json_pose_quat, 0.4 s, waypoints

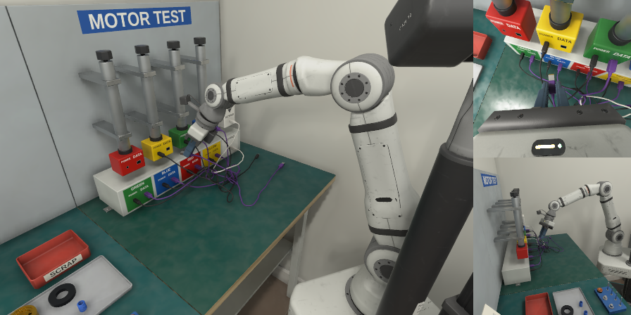R 544 388 186, 29 42 -86, 82 -57 0, 14. Base. Camera -269 484 616, 83 -26 -49, -30 -95 0
{"arm": {"position": [0.544, 0.388, 0.186], "rotation": [0.123, -0.854, -0.448, -0.235], "gripper": 0.014}, "base": [0.000, 0.000, 0.000]}

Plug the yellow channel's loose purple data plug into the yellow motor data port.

{"arm": {"position": [0.585, 0.420, 0.180], "rotation": [0.078, -0.921, -0.280, -0.260], "gripper": 0.000}, "base": [0.001, 0.000, 0.000]}
